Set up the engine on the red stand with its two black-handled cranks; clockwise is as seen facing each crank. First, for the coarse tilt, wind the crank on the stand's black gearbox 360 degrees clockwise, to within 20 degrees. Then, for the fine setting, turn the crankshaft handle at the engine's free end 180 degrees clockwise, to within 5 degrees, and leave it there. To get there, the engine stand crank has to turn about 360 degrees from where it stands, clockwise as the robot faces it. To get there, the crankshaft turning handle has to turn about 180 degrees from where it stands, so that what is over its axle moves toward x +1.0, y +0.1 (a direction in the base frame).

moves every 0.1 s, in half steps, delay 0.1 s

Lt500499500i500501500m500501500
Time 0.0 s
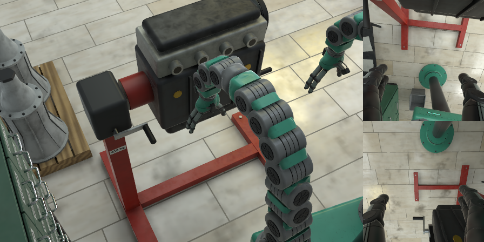C553 R633796517500600500412500452126t500425646i512574647m488574647e664716463 L521819489500600500588500548126t500575645i512426647m488426647e551726439

L490502497502498502500t500494500i500506500m500506500
L475504493506498503500t500488500i500512500m500512500
L452506490513496504500t500488500i500512500m500512500
L434510487517494506500t500490500i500511500m500511500
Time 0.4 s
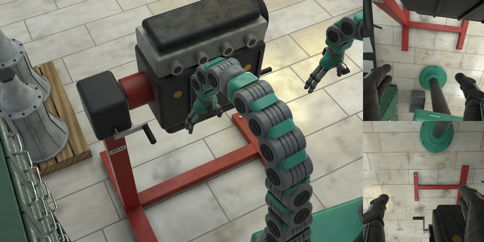C553 R633796517500600500412500452126t500425646i512574647m488574647e664716463 L518820488499600503587500549114t500566646i512435647m488435647e549726437

L423514484519492509500t500493500i500511500m500511500
L421516484522490511500t500495500i500511500m500511500
L423516484522490511500t500495500i500511500m500511500
L423516486524492511500t500494500i500511500m500511500
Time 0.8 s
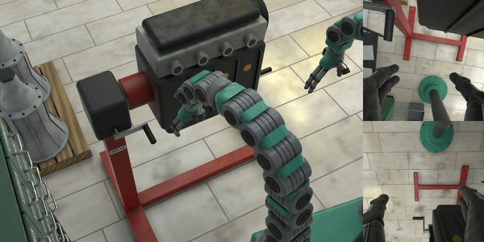C553 R633796517500600500412500452126t500425646i512574647m488574647e664716463 L500823485491598518584497555089t500556646i512450647m488450647e540727427

L424518488526492513500t500493500i500511500m500511500
L424522488526492513500t500492500i500512500m500512500
L428524492526492515500t500491500i500511500m500511500
L428522494530492516500t500491500i500505500m500505500
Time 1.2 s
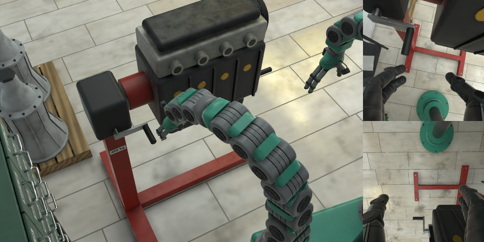C553 R633796517500600500412500452126t500425646i512574647m488574647e664716463 L483827484482592535581493558067t500547646i512463647m488463647e531731417

L433524497530494516500t500491500i500504500m500504500
L437526498532496516500t500491500
L444528504535496517500t500498499i500504499m500504499
L452532506535498519500t500490498i500510498m500510498
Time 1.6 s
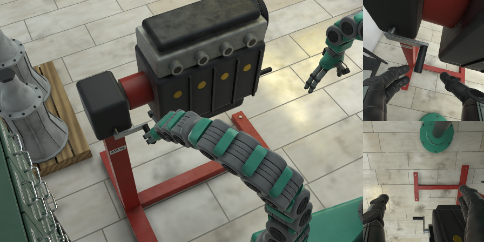C553 R633796517500600500412500452126t500425646i512574647m488574647e664716463 L470832484471579554580489559053t500538646i512467647m488467647e520739406

L461532511537500519500t500496500i500501500m500501500
L470534516537502517500t500492499i500504500m500504500
L481534521539502517500t500500501i500495501m500495501
L492534527539504517500
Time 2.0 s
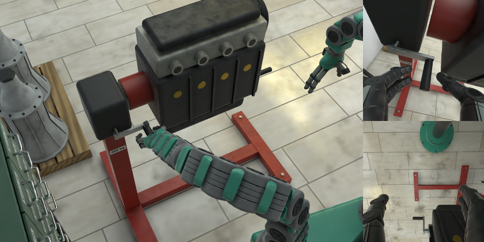C553 R633796517500600500412500452126t500425646i512574647m488574647e664716463 L463838488463559572582484555043t500531645i512471646m488471646e507756394

L502536526538500509500i500496500m500496500
L503540522538492497500t500501500e455632454
L506540515537488489500e467620466
L508534515536488483500e474608475
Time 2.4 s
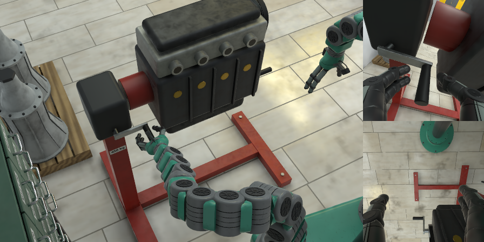C553 R633796517500600500412500452126t500425646i512574647m488574647e665716463 L463844493460541582581473553048t500533646i512468646m488468646e500776386

L504530512536488481500e481598478
L503526510534490479500e486588484
L505522507533490477500e488578487
L505516505533492475500e489562493
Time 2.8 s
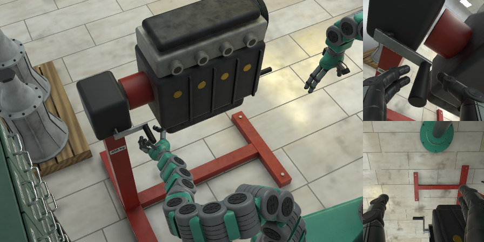C553 R633796517500600500412500452126t500425646i512574647m488574647e664716463 L464850495458526587571450550049t500533646i512467646m488467646e495796382

L503514504533494475500e488550500
L500510502531494476500e486538504
L500506502531494476500e487528510
L500504502531496476500e484518516
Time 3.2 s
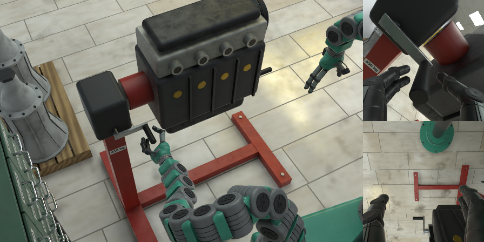C553 R633796517500600500412500452126t500425646i512574647m488574647e664716463 L464852496457513589557427538049t500533646i512467646m488467646e493807381

L500502500529498476500e483510521
L502500500523498479500e485504522
L500500500518498483500e487502520
L500504500515498488500e490504517
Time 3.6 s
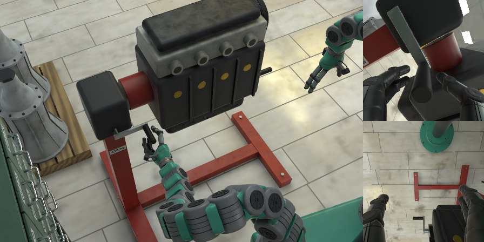C553 R633796517500600500412500452126t500425646i512574647m488574647e664716463 L464852496457503590543413524049t500533646i512467646m488467646e489809384

L500502500509498495500e494504513
L500502500504500497500
hold
hold
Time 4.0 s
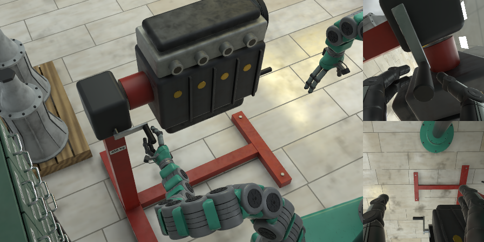C553 R633796517500600500412500452126t500425646i512574647m488574647e664716463 L464852496456500590539410519049t500533646i512467646m488467646e488809387

Lt500499500
Lt500494500i500506500m500506500
Lt500488500i500511500m500511500
Lt500488500i500512500m500512500
Lt500489500i500512500m500512500
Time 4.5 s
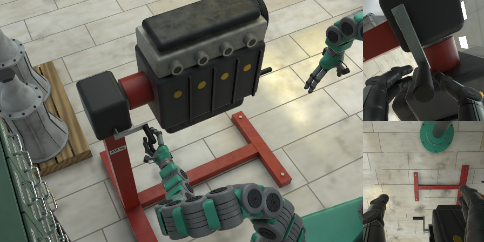C553 R633796517500600500412500452126t500425646i512574647m488574647e664716463 L464852496456500590539410519030t500524646i512476646m488476646e488809387

Lt500494500i500505500m500505500
Lt500499500i500505500m500505500
Lt500496498i500501499m500501499
Lt500491496i500505498m500505498
Lt500485494i500508497m500508497
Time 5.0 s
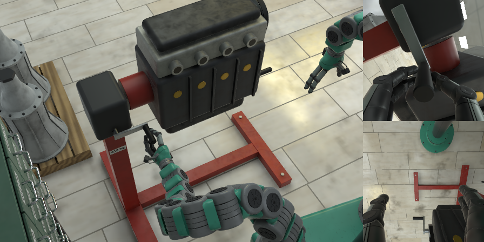C553 R633796517500600500412500452126t500425646i512574647m488574647e664716463 L464852496456500590540410519019t500520645i512482646m488484646e488809387

Lt500483494i500510497m500509497
L500512498497500508500t500482493i500512496m500508497
L497528494491500519500t500483493
L491550491481500537500t500484493i500511496m500506498
